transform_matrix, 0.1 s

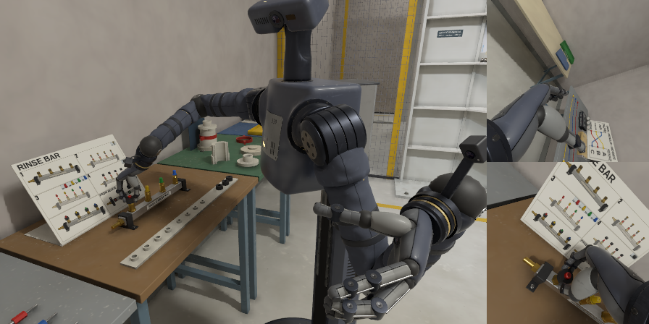R 547 -320 95, 0 3 -100, 85 -52 -1, 23, tips 15 26 124, 24 64 126, 6 65 125, -10 43 56, -22 42 51. L 221 495 362, 95 -30 5, -29 -90 33, 96, tips 15 12 123, 21 -106 124, 4 -106 125, -13 -107 122, -28 -104 102. Base. Camera 385 766 575, -22 -92 -33, -97 25 -3
right matrix: 0.523 0.853 0.003 0.547 0.852 -0.523 0.027 -0.320 0.024 -0.012 -1.000 0.095; gripper: 0.023; thumb: 0.015 0.026 0.124; index: 0.024 0.064 0.126; middle: 0.006 0.065 0.125; ring: -0.010 0.043 0.056; little: -0.022 0.042 0.051
left matrix: 0.054 -0.294 0.954 0.221 0.333 -0.895 -0.295 0.495 0.941 0.334 0.050 0.362; gripper: 0.096; thumb: 0.015 0.012 0.123; index: 0.021 -0.106 0.124; middle: 0.004 -0.106 0.125; ring: -0.013 -0.107 0.122; little: -0.028 -0.104 0.102
base: 0.000 0.000 0.000

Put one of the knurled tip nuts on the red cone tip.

right matrix: 0.864 0.504 0.013 0.546 0.503 -0.864 0.014 -0.320 0.018 -0.006 -1.000 0.094; gripper: 0.009; thumb: 0.019 0.049 0.117; index: 0.022 0.051 0.121; middle: 0.006 0.056 0.121; little: -0.021 0.041 0.052
left matrix: 0.055 -0.295 0.954 0.221 0.333 -0.895 -0.296 0.495 0.941 0.334 0.049 0.362
base: 0.000 0.000 -0.001
